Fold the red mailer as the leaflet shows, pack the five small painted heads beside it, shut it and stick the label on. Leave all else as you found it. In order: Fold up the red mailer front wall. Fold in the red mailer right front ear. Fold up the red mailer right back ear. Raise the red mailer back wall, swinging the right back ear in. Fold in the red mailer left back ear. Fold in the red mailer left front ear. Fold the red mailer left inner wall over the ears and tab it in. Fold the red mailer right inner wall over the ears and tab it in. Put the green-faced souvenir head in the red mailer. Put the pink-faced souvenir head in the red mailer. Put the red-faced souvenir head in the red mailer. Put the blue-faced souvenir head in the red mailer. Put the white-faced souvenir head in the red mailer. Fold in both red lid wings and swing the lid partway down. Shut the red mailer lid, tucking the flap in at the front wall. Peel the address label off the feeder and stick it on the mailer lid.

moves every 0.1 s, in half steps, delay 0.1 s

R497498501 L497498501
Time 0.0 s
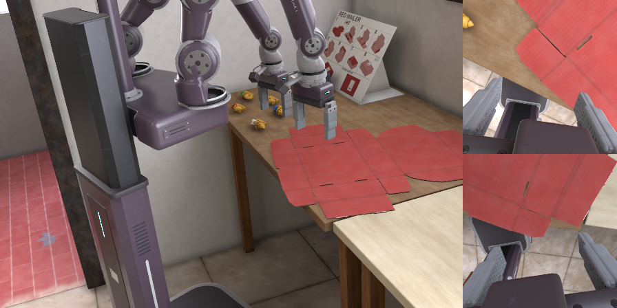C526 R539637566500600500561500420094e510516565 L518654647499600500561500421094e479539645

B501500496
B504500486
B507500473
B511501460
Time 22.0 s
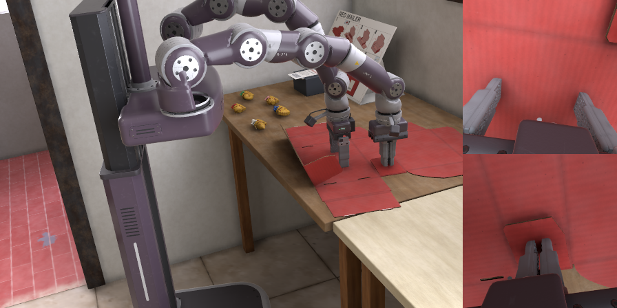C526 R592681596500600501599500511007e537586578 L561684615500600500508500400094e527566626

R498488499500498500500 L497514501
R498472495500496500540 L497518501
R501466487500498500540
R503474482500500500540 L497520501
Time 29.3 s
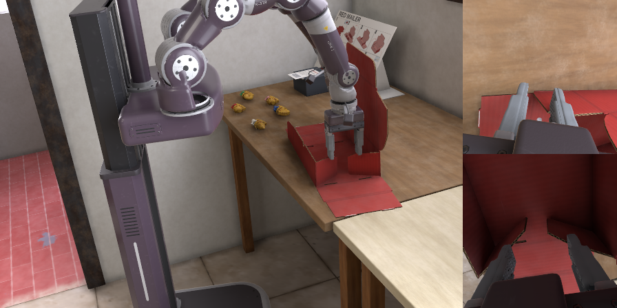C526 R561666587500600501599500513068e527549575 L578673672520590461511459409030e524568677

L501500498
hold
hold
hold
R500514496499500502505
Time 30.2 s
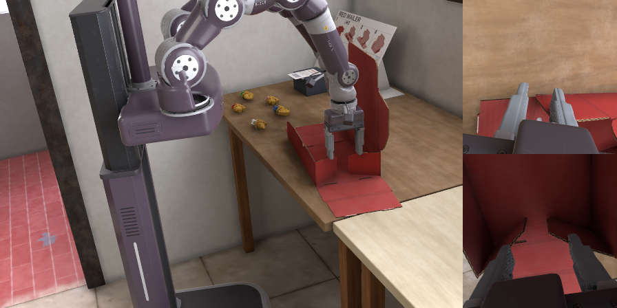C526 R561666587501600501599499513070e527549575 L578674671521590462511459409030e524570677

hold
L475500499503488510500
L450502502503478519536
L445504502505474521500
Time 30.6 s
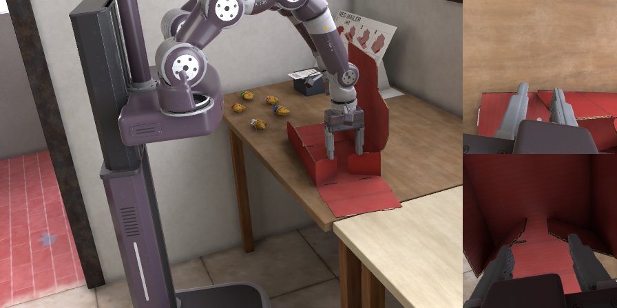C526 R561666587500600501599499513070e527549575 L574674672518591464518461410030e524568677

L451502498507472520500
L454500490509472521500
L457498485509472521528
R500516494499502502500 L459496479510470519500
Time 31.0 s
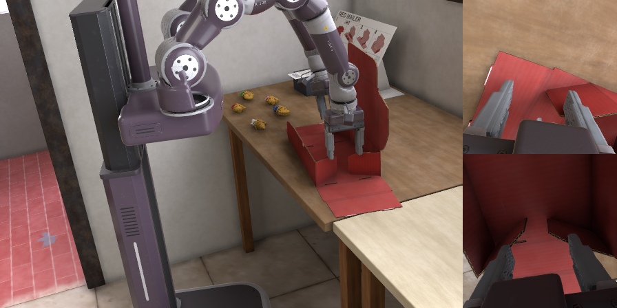C526 R561666587500600501599500514070e527549575 L564675671511595472542470415080e522562675

L462496476510470519500
L465496473509470516500
L473496470510470513500
L478494463511470511500
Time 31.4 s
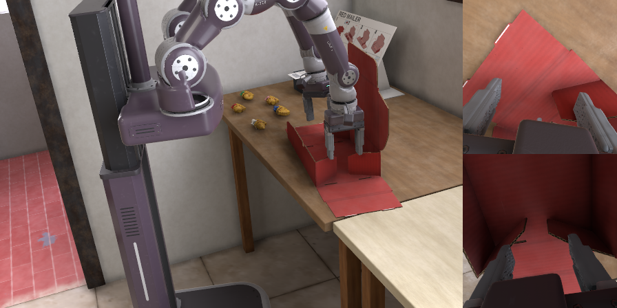C526 R561666587500600501599500513070e527549575 L556674666505598481565483426094e522556670

L482494458513468510500
L485494457512466507500
L487494458511468504500
R498516495 L492494456507466503500
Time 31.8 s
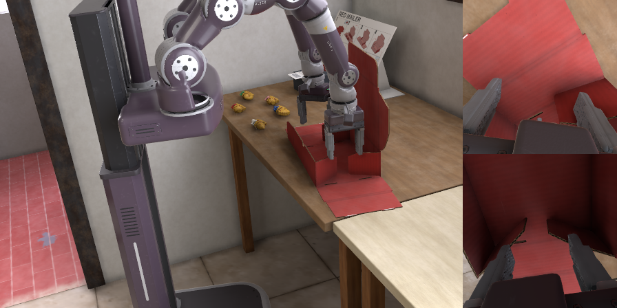C526 R561666587500600501599499513070e527549575 L551673658502600491582493443094e524552661

L497496454505466504500
L499496454505466504500
L499496454503466503500
L506498453502466501500
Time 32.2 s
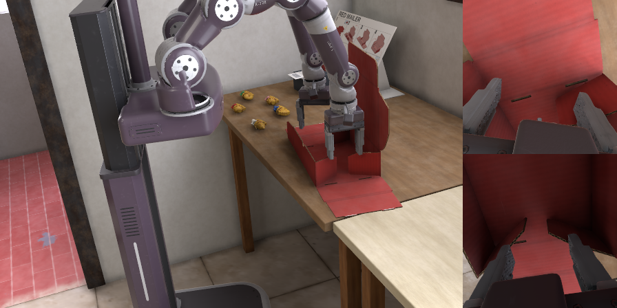C526 R561666587501600501599499513070e527549575 L550672649501600497594498467094e525550651

L512498453502466501500
L518498454502466501500
L522500455502468501500
L524500460501474503500
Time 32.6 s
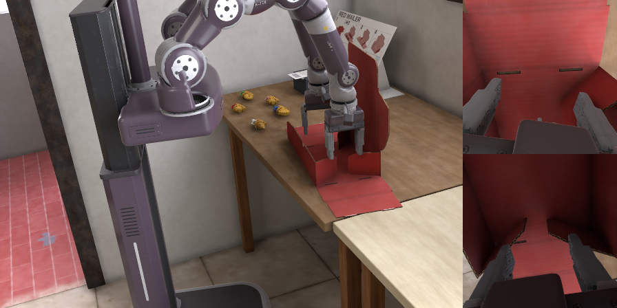C526 R561666587501600501599499513070e527549575 L553672639501600500600499492094e525550643

L529500466500478500500
L528502472500480500500
L529500477500484500500
L519500486498490499500
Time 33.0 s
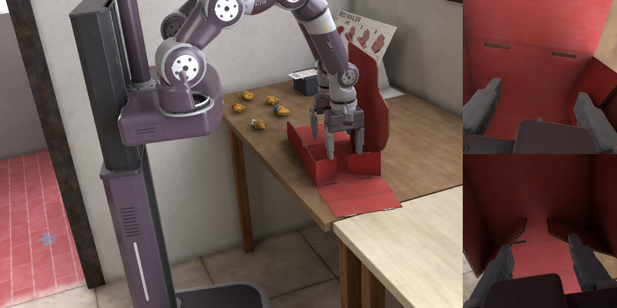C526 R561666587501600501599499513070e527549575 L559672632499600501600501510094e526553638

hold
hold
L480472501
R498516495499500504505 L457446505501502498460
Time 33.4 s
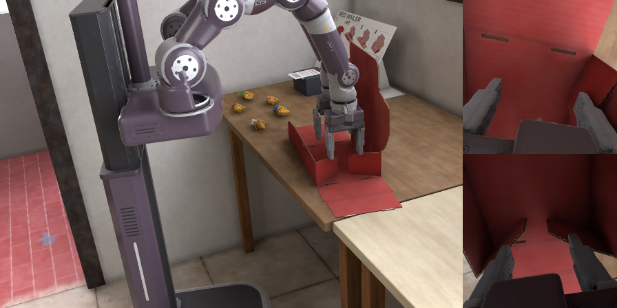C526 R561666587501600501599499513070e527549575 L560672631500600500599500513094e527554637

L436450520500502500460
L421466536499500502460
L415480546501500503460
L413488552502500501460
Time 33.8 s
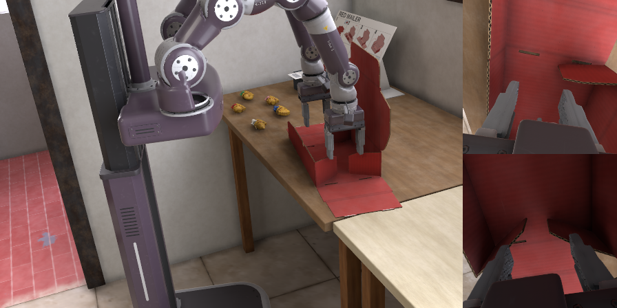C526 R561665587500600501599499513073e527549575 L546662637501600499599499512037e520541640

L413494556502500501487
L416500555
L424510550
L437524544e501514541
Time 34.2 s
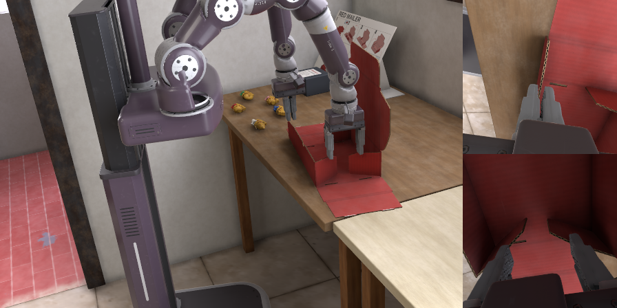C526 R561665587500600501599500513073e527549575 L527661649501600500599499512007e515535648

L462546530e520540532
L491560518e533558520
R498518495499500502500 L522544515
L545516516
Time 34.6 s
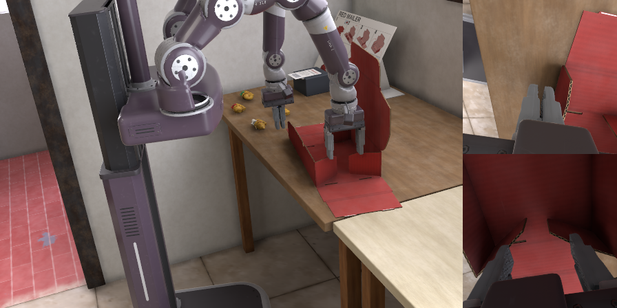C526 R561665587500600501599499513074e527549575 L521670655500600500599500512007e518543655

Re507516503 L556500511500500500500e502508507
L559496502
L561496488
L557496475
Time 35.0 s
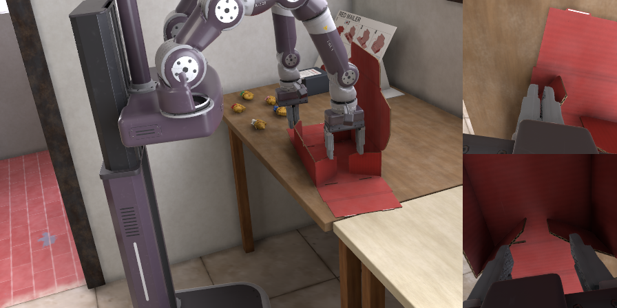C526 R561665587501600502599499513073e527548575 L534672657500600500599500512007e520546656

L551498464
L544498453
L531498443
L522498440
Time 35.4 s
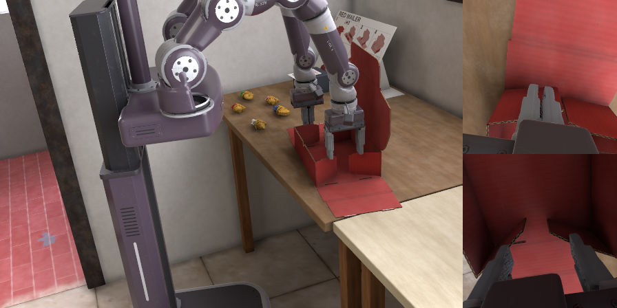C526 R561665587501600502599499513073e527548575 L544672649500600500599500512007e523548650

L507498438
L496500438
L484500448
L475500456
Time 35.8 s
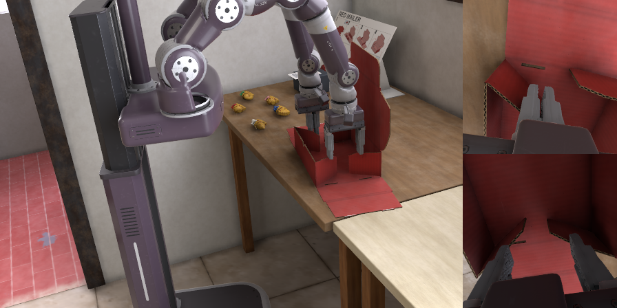C526 R561665587501600502599499513073e527548575 L545672636500600500599500512007e523548640

L468502461
L466502467
L480500479
hold
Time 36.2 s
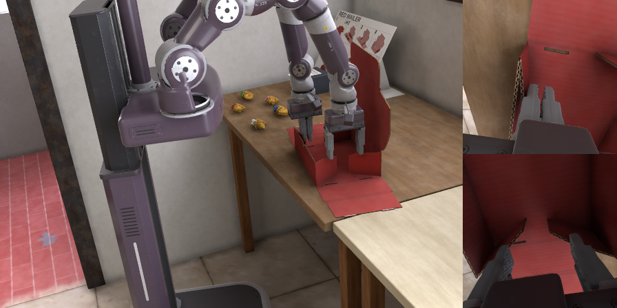C526 R561665587501600502599499513074e527548575 L538672629501600500599499512007e520547634

hold
hold
hold
R498516495 L513468510500512500500
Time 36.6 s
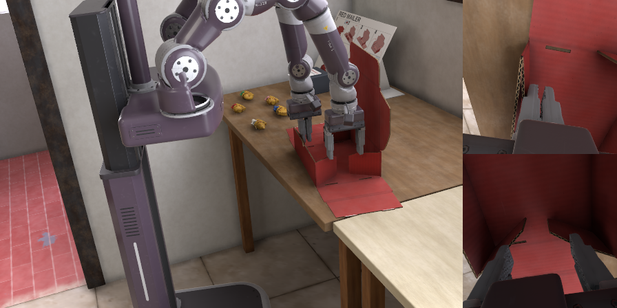C526 R561665587501600502599499513074e527548575 L538672629500600500599500512007e520547633

L525440525500524500500
L524444548502528501500
L522462569502532501500
L518484585501534503500
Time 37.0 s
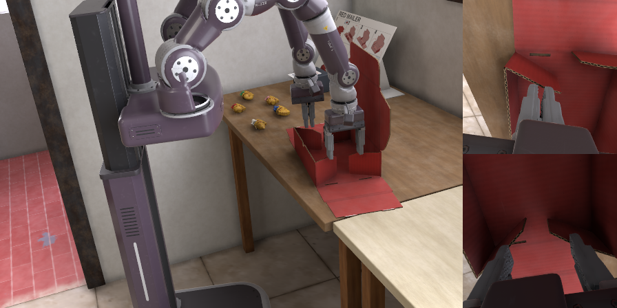C526 R561665587501600502599499513074e527548575 L542662636501600500600499495007e518540639

L513498593502536501500
L511504597502536501500
L509508596502534501500
L505514595503532499500
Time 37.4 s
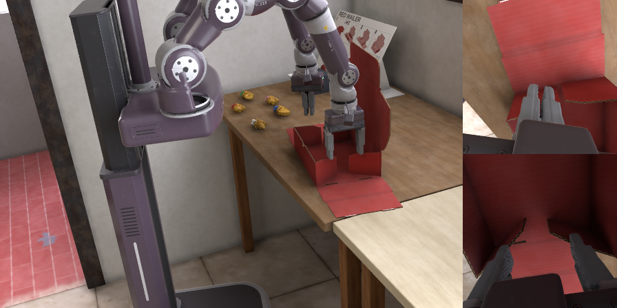C526 R561665587501600502599499513074e527548575 L545662657500600499595500468007e518539653

L502522593503530499500
L497530594504526501500
L498536592504522501500
L498540587503520499500
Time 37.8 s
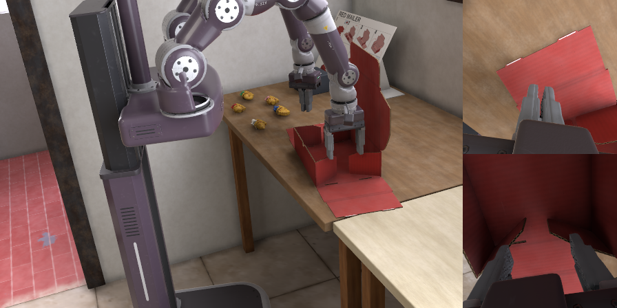C526 R561665587501600501599499513074e527548575 L545667677500600499586500449007e519544668

L497544578503518499500
L496552552503514499500
L499558525
L499546508
